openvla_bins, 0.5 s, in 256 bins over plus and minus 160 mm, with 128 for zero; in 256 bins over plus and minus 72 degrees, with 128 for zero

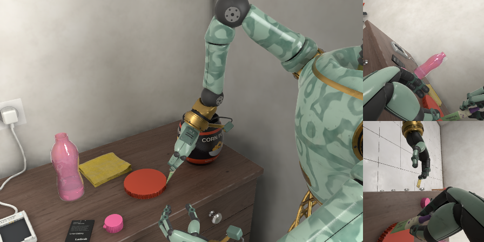R -18 113 856, -38 67 64, -38 51 -77, 6, tips 13 25 104, 13 51 106, 6 37 55. L -7 204 767, -13 -58 80, 99 -11 8, 32, tips 13 -17 105, 18 -61 106, 4 -61 105. Camera 599, 0 -89 -46

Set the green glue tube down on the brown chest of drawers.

144 138 150 141 150 172 0 128 128 128 128 128 128 128 128 128 128 129 127 128 128 128 101 128 128 128 128 128 128 128 128 128
